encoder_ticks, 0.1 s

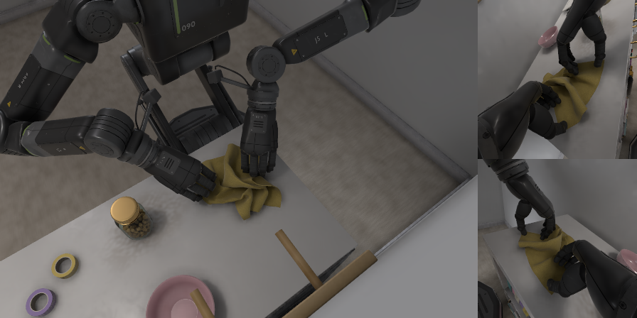R joints 9 57 -3 138 64 -66 23, 376 -198 17, -5 30 -95, 90 43 9, 37, tips 15 21 124, 21 74 125, 4 74 126, -12 74 122, -28 75 109. L joints 105 16 -107 119 49 -60 75, 406 -76 15, 1 0 -100, -74 68 -1, 39, tips 14 -19 124, 21 -73 125, 4 -73 125, -12 -74 122, -27 -76 109. Torso joints 168. Camera 725 -305 660, -45 27 -85, 57 82 -3
2152,2695,2010,3617,2779,1301,2306,37,15,21,124,21,74,125,4,74,126,-12,74,122,-28,75,109,3247,2232,834,3403,2602,1369,2907,39,14,-19,124,21,-73,125,4,-73,125,-12,-74,122,-27,-76,109,168

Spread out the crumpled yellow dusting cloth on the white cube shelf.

2144,2692,2008,3614,2772,1306,2302,38,15,21,124,21,74,125,4,74,126,-12,74,122,-28,75,109,3243,2231,830,3401,2597,1369,2908,38,15,-20,124,21,-73,125,4,-73,125,-12,-74,122,-27,-75,109,167
